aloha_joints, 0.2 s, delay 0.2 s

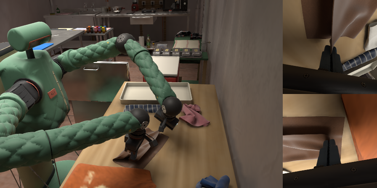R joints 118 67 -121 112 107 -85 58, 665 -412 52, -15 8 -98, -29 -96 -4, 2. L joints 112 -10 -126 66 -54 97 -61, 787 -188 50, -21 46 -86, -80 43 42, 2. Torso joints 505. Base. Camera 799 -1165 746, -10 88 -46, 99 9 -4
[1.961, -0.181, -2.198, 1.151, -0.934, 1.686, -1.069, 0.02, 2.063, 1.163, -2.110, 1.957, 1.871, -1.482, 1.008, 0.02, 0.505, 0.000, 0.000, 0.000]

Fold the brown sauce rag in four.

[1.943, -0.192, -2.203, 1.125, -0.936, 1.701, -1.087, 0.00, 2.048, 1.160, -2.107, 1.947, 1.869, -1.474, 0.999, 0.00, 0.506, 0.000, 0.000, 0.000]
